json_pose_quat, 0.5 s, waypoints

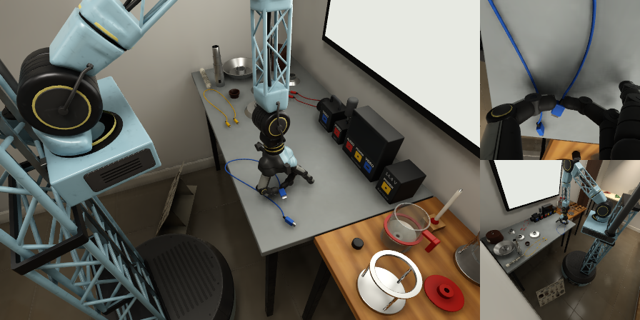R 497 -169 820, 4 -16 -99, 100 -3 5, 10, tips 0 -18 156, 30 111 167, 0 15 158, -30 107 170. Base. Camera 119 -599 1562, 33 61 -72, 84 -54 -6
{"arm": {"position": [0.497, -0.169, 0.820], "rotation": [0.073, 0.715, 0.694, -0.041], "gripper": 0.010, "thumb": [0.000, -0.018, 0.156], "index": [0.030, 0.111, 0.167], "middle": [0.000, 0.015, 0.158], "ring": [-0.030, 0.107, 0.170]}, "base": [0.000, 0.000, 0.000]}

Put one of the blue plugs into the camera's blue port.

{"arm": {"position": [0.497, -0.169, 0.840], "rotation": [0.072, 0.715, 0.694, -0.042], "gripper": 0.000, "thumb": [0.000, -0.014, 0.155], "index": [0.030, 0.096, 0.176], "middle": [0.000, 0.008, 0.156], "ring": [-0.030, 0.100, 0.174]}}
